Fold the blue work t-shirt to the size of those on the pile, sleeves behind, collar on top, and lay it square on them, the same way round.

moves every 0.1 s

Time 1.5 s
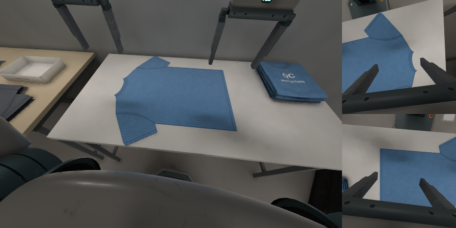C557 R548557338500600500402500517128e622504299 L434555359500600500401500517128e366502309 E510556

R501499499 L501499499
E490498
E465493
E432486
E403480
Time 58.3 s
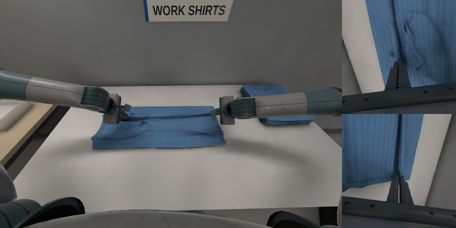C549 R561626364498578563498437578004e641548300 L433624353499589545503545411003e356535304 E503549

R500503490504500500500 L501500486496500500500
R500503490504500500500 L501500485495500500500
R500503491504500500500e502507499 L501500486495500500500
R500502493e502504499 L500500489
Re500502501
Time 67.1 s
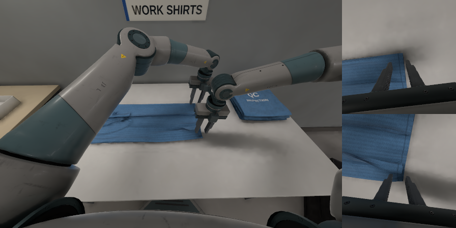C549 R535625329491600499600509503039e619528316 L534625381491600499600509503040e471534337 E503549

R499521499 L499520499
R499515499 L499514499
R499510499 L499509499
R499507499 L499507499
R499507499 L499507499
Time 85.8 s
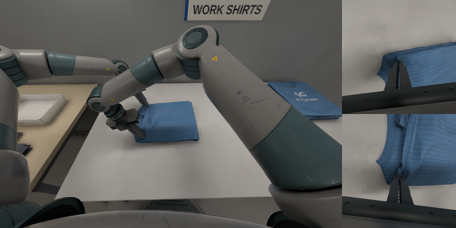C549 R461628324534594501594466503004e516530327 L460628378534594501594466503004e377536323 E503549

R500499499500500501510 L500499499500500501510
R499498499500500503523 L499498499500500503522
R499497499500500504500 L499497499500500504500
R498497499500500505500 L498496499500500505500
R495497499500500506500 L495496499500500506500
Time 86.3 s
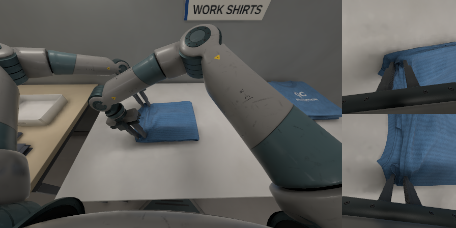C549 R461628324531595501595469503027e518529328 L459628378531595501595469503026e379535324 E503549

R491497499500500507504 L490496499500500507504
R488497499500500508500 L486497499500500508500
R488496498500500508506 L486496499500500508506
R492492499 L491492500
R497487500500500504507 L496487501500500504507
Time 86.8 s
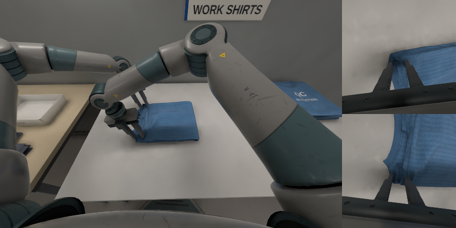C549 R457627324522598501598478503037e520528329 L455627378522598501598478503036e380531324 E503549

R501483501 L500483502
R504481501500500502507 L502481502500500502507
R505480501 L503480503
R504481501 L503481503
R503486500 L502485502
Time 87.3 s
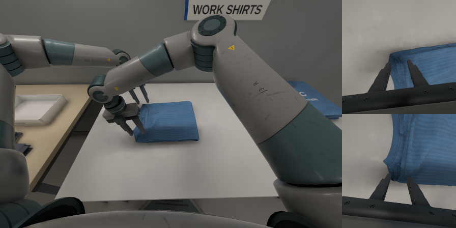C549 R457620324519598501598481503051e524524329 L455620379520598501598480503050e381528324 E503549

hold
hold
R501498500
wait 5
R502499499
hold
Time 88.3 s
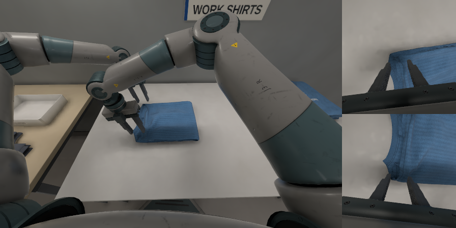C549 R457618325519598501598481503051e524523329 L455618379519598501598481503050e382527324 E503549

hold
hold
hold
R500508498500500501500 L501508500500500501500
R499517496500500501504 L500516502500500502504e508507507
R499525495500500502500 L499524504e510510509
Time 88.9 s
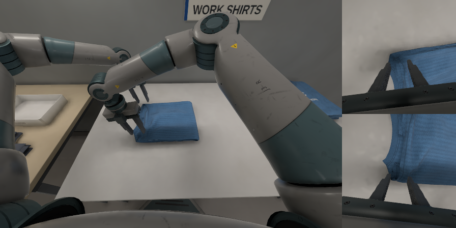C549 R457620325519598501598481503054e525524329 L455620380519598501598481503055e382528325 E503549

R499527494 L499526505
R499522495 L499521504500500501500
R500515497 L500515501
R500510498 L500510500
R501508498 L501507499
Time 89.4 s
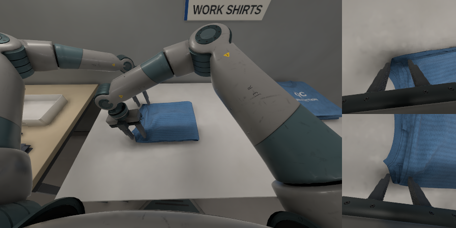C549 R457628323518598500598482503055e523529330 L454628381517598500598483503054e385531327 E503549

R501508499 L501507499
R501507499 L501507499
R501507499 L501507499
R501507499 L501507499
hold
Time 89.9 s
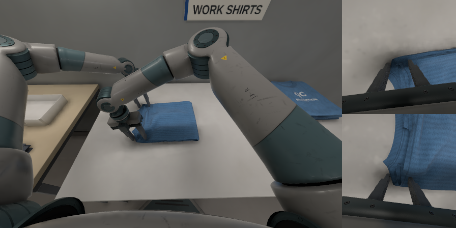C549 R457632323518598501598482503055e523531330 L455632381517598500598483503054e385533328 E503549

hold
hold
hold
hold
R502502499500500499496 L501501499500500499495
R503502499500500499490 L502501499500500499490
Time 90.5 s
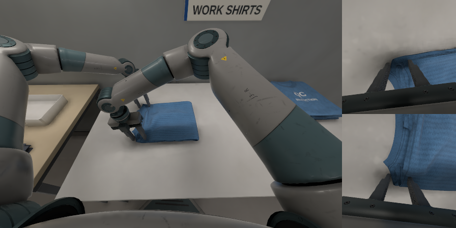C549 R457632323517599501598483503050e523532331 L454632382517599500598483503054e385533328 E503549

R504502499500500498500 L503501499
R504501499500500498497 L504500499500500498497
R505501499 L505501499
R506501499500500498495 L505500499501500498495
L506501499501500498500
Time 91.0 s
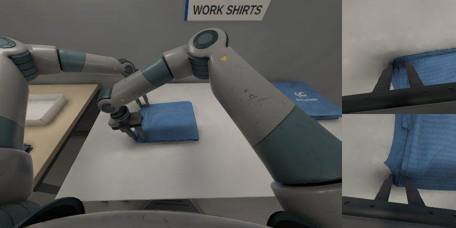C549 R458632323519598501598481503037e523532331 L456632381519598500598481503037e385534328 E503549

R506501499500500498496 L506500500500500498495
R506501499500500497500 L505500500500500498500
R506501499500500497495 L504501499500500498496
R506501499 L504501499
R505501499500500498496 L504501499500500499495
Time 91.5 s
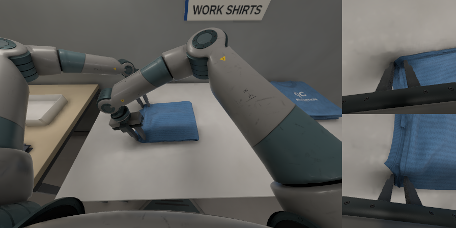C549 R459632323521598501598479503028e522531330 L457632382522598501598478503029e384535328 E503549

R505501499 L505501499500500499500
R505501499500500498495 L504501499500500498495
R505501499 L504501499
R505501499500500498495 L504501499500500498495
R505501499 L504501499
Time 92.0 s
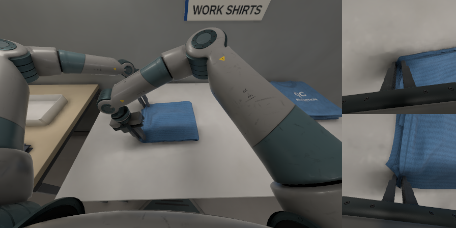C549 R461632323524597501597476503016e522531330 L458632382524597501597476503016e384535328 E503549

R505501499500500498495 L505502499500500499495
R505501499 L505502499500500499500
R504502499 L504503499500500499500
R504502500500500499500
R503502500500500499493 L502502499500499499494
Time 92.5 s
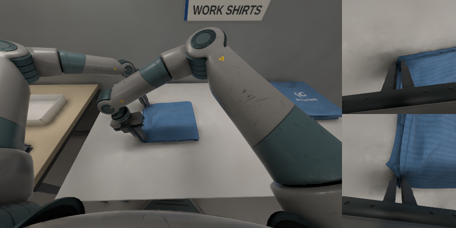C549 R462632323526597501597474503013e521531330 L459632382525597501597475503012e384536328 E503549

R502502500500500500493 L502502499500499499494
R501503499
L501503500500500500500
hold
hold
hold
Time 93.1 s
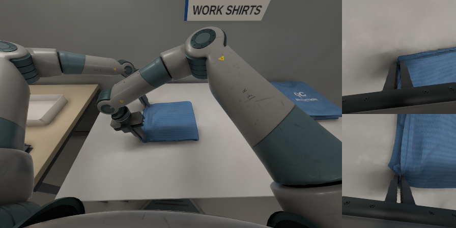C549 R462632324526597502596474503009e521531330 L460632382526596500596474503009e383536328 E503549

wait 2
R501496499499500501500 L501496499501500501500
R501490499499500502500 L502490499501500502500
R502484499499500503500 L502484499500500503500
R502480499500500504500 L503479499500500504500
R504475498500500504500 L505474499500500504500
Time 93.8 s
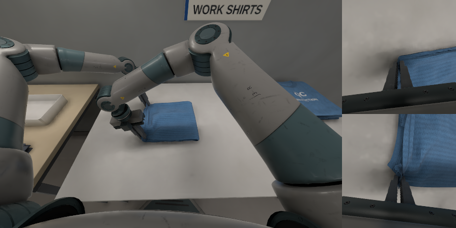C549 R463628323524597501597476503008e524528330 L460628381524597500597476503008e385533327 E503549

R506471498500500505500 L507470499500500505500
R508469499499500505500 L508468499500500505500
R509467499499500505500 L509467499500500505500
R511466499499500505500 L511466499500500505500e517477503
R513465499500500504500 L513465499500500505500
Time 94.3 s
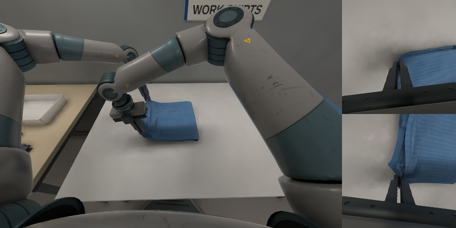C549 R465617323517598501598483503008e533521331 L463617381517598500598483503008e389525328 E503549

R515465499500500504500 L515464499500500505500
R516464499500500504500 L516463500500500505500
R517464500500500505500 L517463500500500505500
R518463499500500505500 L519463500500500505500
R520463499499500505500 L520464499500500505500
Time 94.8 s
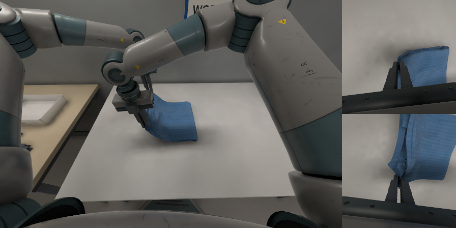C549 R471603324511599501599489503008e545512330 L469603382511599500599489503008e397516329 E503549

R519465499499500504500 L519465499500500504500
R515475499 L514475499
L508485499500500502500
hold
R501497499
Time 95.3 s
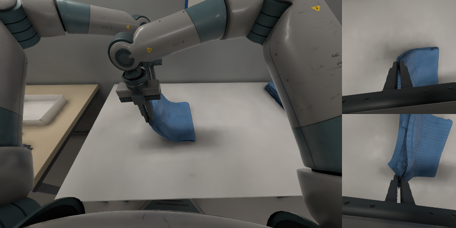C549 R475594324508600500600492503008e553508329 L473594382507600500600493503008e403511330 E503549

hold
hold
R501499499501500501500
hold
hold
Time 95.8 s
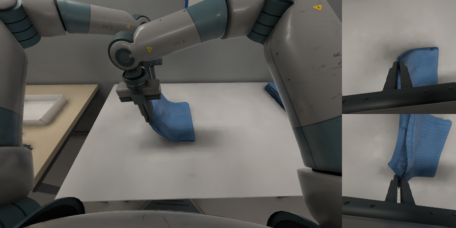C549 R476594324507600500600493503008e553507329 L473594382507600500600493503008e403511330 E503549

hold
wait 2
R509487499500500502500 L509486499500500502500
R517474499500500504500 L517473500500500504500
R523463499500500506500 L525462500501500506500e536479502
R527459498499500506500 L528458500501500506500e540477501
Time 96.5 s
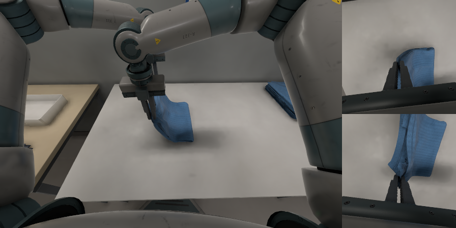C549 R479588324504600501600496503008e560505328 L477588382504600500600496503008e409507330 E503549

R530458498 L531458499500500505500
R532458499 L532458500
R534458499500500501500 L534458499
R535458500 L535457500
R536459500 L536458499
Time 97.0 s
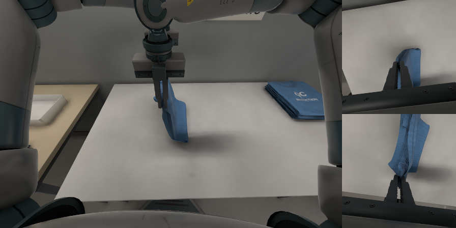C549 R491572324500600500600500503008e576498322 L489571382500600500600500503008e423499329 E503549

R536461499 L536461499
R536462499 L536463499
R535463499 L535464500
R534465499500499500500 L532465498501499500500
R534466498500497500500 L528466497501498500500
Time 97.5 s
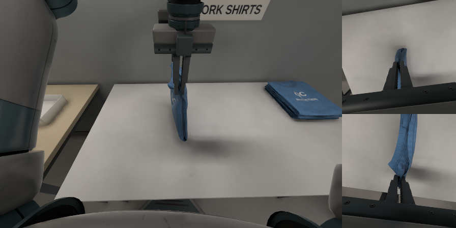C549 R505557324499600500600500504008e590493316 L503557383499600500600501504008e438495328 E503549

R533467497500496500500 L524467496501496500500
R533468496500495499500 L522468495500495499500
R535471495500491499500 L517470493500491499500
R537474493500488499500e530501484 L512474490500488500500
R539477492500485500500e532504484 L508477486500485500500
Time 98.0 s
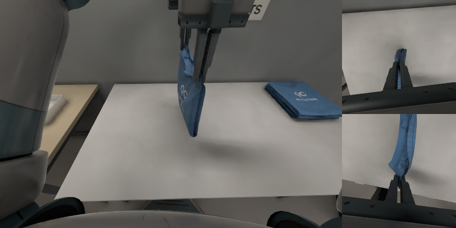C549 R519545323500600501599500513008e601492309 L511545381500600500599500513008e448491325 E503549

R540479490499483500500 L506479484500483500500
R537483491499483500500 L503483483500483500500
R533488492500483499500 L500488481500483500500
R530492493500483499500 L498492480500483500500
R528494493500483499500e523507487 L496493480500483500500e492486490
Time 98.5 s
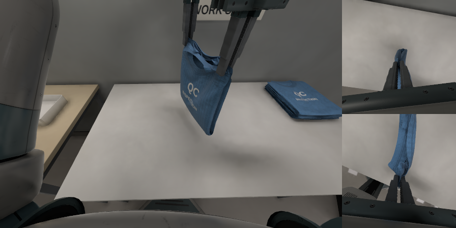C549 R533539321499600500594500535008e613495304 L513539375500600500594500535008e448486322 E503549

R528494492500483499500e524502482 L496494479500483500500
R528494492500483500500e523502481 L496494479500483500500
R528496493500483500500e523503481 L497495476500483500500
R527497494500483500500e522503481 L498497476500483500500
R526498495500483499500e520504483 L498499475500482500500
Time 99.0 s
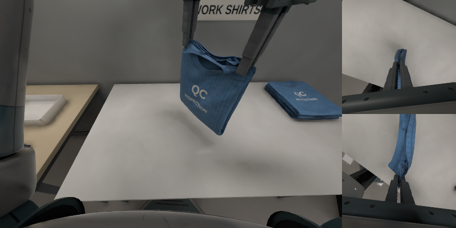C549 R545538319499600500583500555008e623496296 L512537367500600500583500555008e444480317 E503549

R526499495500483499500e520504482 L498499474500482500500
R526499495500483499500e519504482 L499499473500483500500
R525499496500482500500e519506483 L499498473500483500500
R524499496500482500500e517509487 L500499472500483500500
R522499498500483500500e515507487 L500499472500483499500
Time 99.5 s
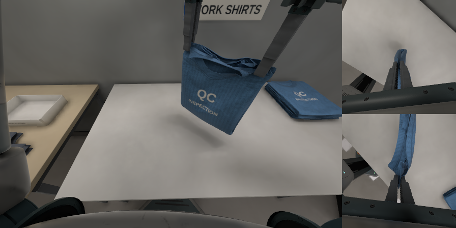C549 R556538317500600500568500573008e630498289 L512537357499600500568500573008e440474311 E503549

R521499499500483499500e514505486 L500499472500483499500
R521498499500483499500e513505487 L500498471500483499500
R520498499500483499500e513504486 L500498470500483500500
R520499499500483500500e513503485 L501499470499483500500
R519499500500483500500e511504487 L502499471499483500500
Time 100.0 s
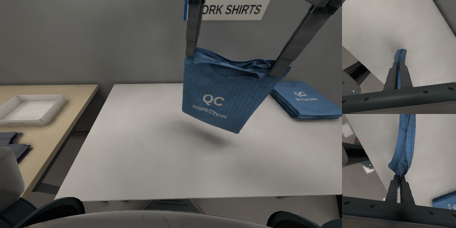C549 R564537318500600500549500587008e636499283 L513537346500600501549499587008e438468305 E503549

R517499501500484500500e509502488 L503499471499484500500
R516499502500484499500e508501488 L504499472500484500500
R515499502500484499500e507502491 L504499471500484500500
R515498502500484499500e508505493 L504499471500484500500
R515499502500484500500e507505493 L504499471500484500500
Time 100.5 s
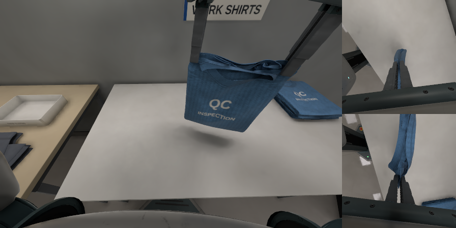C549 R571538319500600500529500596008e639500279 L515537335500600500529500596008e439462297 E503549

R513499503500485500500e506502491 L505499473500485500500
R511499504500485500500e505501493 L505499475500485500500
R510498504501486500500e504502495 L505499476500486500500
R509498504501486500500e503501496 L506499476500486500500
R509499504501486499500e502499494 L506499476500486500500
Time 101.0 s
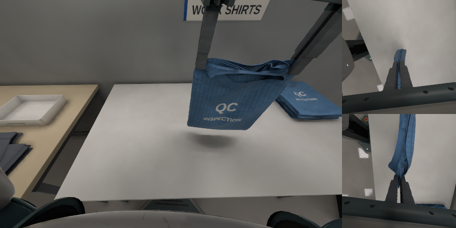C549 R576538321499600500509500600008e641501276 L518537326499600500509500600008e441458290 E503549

R508499504500487499500e502499495 L506499477500487500500
R506499502500490499500 L504499483500490499500
hold
hold
hold
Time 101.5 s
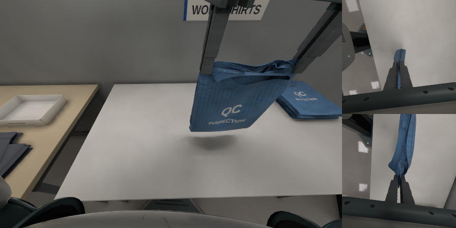C549 R579538322500600500497500600008e642500275 L520537320500600500497500600007e443455285 E503549

hold
hold
hold
hold
R497498499 L497499499
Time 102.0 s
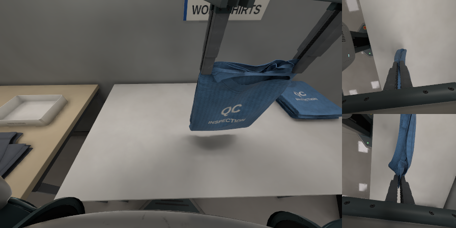C549 R579538322500600500497500600008e642500275 L520537320500600500497500600007e443455285 E503549

R496498499
L496499498
hold
hold
L499498499
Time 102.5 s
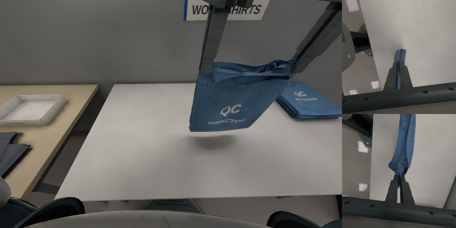C549 R578537322500600500497500600008e641500275 L519537320500600500497500600007e442455285 E503549

hold
hold
hold
hold
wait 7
B500499500
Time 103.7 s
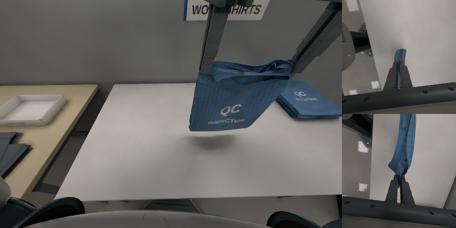C549 R578537322500600500497500600008e641500275 L519537320500600500497500600007e442455285 E503549

B501495500
B503489500
B504482500
R502500499500500501500 B506475500
R502500499 B507469500
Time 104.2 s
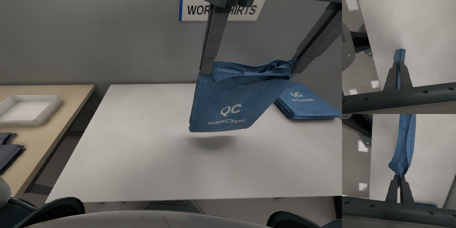C549 R578537322500600500497500600008e640500275 L519537320500600500497500600007e442455285 E503549

B508464500
B509459500
B511454500
B512450500
B512445500
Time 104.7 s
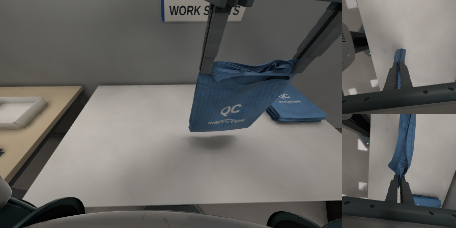C549 R578537322500600500497500600008e642501275 L519537320500600500497500600007e443455285 E503549

B513441500
B514438500
B515436500
B515433500
B515431500
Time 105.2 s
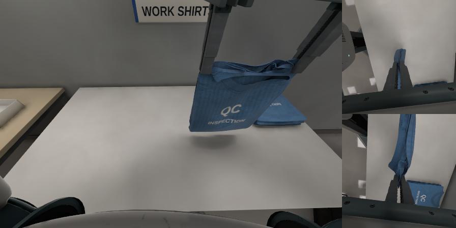C549 R578537322500600500497500600008e638501274 L519537320500600500497500600007e439455284 E503549

B516431500
B516431500
B516430500
B515431501
B515433500
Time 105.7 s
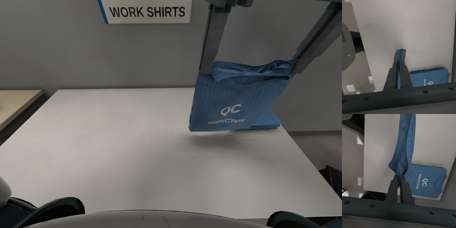C549 R578538322500600500497500600008e638500274 L519537320500600500497500600007e439455284 E503549

B515435500
B515437500
B514440500
B513444500
B512448500
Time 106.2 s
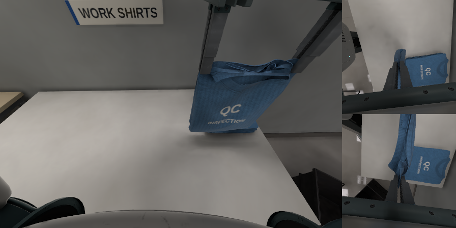C549 R578538322499600500497500600008e638500274 L519537320500600500497500600007e439455284 E503549

B510452500
B509457500
L498499498 B508463500
B508469500
B506474500
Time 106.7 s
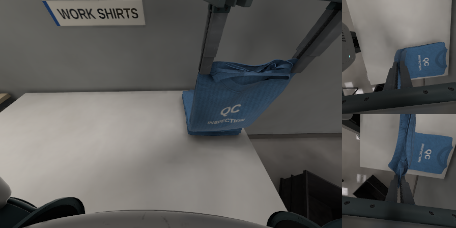C549 R578537322499600500497500600008e639500275 L519537320500600500497500600007e440455284 E503549

B505480500
B503486500
B501493500
hold
hold
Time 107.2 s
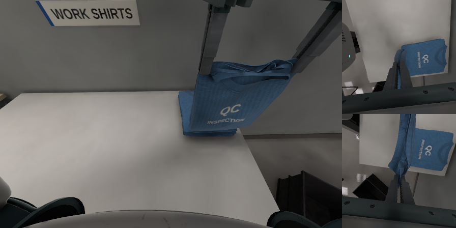C549 R578537322500600500497500600008e641500275 L519537320500600500497500600007e442455285 E503549

hold
hold
hold
hold
hold
